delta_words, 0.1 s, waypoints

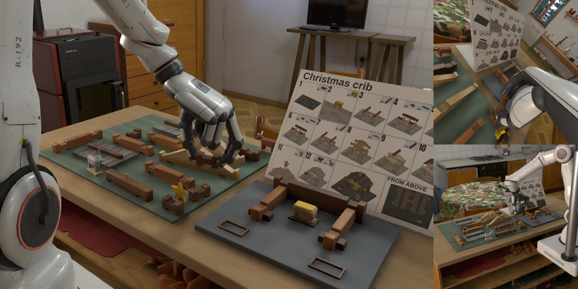R -15 384 839, -2 100 3, 96 2 -27, 47, tips 21 32 177, 34 100 178, 9 101 178, -14 61 79, -31 60 72. Base. Camera 502, 0 39 92, 100 -1 0

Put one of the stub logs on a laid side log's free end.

R right 60 down 10 near 50 cw 10 tipright 1 close 15t501510498i499495499m500496499r500500500l501499500 B500499500
